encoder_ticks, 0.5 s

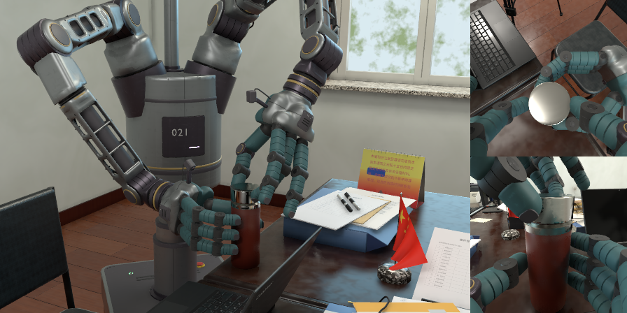R joints 31 83 15 98 124 62 -116, 833 -18 848, 83 55 -9, 55 -84 -1, 61, tips 0 -46 231, 37 43 234, 0 43 234, -37 43 234. L joints 2 58 2 76 15 40 -3, 843 -2 954, 10 -52 -85, -98 -18 0, 60, tips 0 48 231, 37 -125 232, 0 -41 234, -37 -125 232. Torso joints 177. Camera 2007 -422 1319, -92 30 -23, 31 95 1
2406,2989,2224,3161,3456,2750,729,61,0,-46,231,37,43,234,0,43,234,-37,43,234,2068,2713,2073,2918,2223,2507,2017,60,0,48,231,37,-125,232,0,-41,234,-37,-125,232,177

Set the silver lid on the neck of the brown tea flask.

2404,2988,2223,3160,3457,2749,725,46,0,-20,223,37,28,230,0,28,230,-37,28,230,2088,2661,2099,3068,2311,2300,2076,67,0,51,232,37,-126,232,0,-44,234,-37,-126,232,177
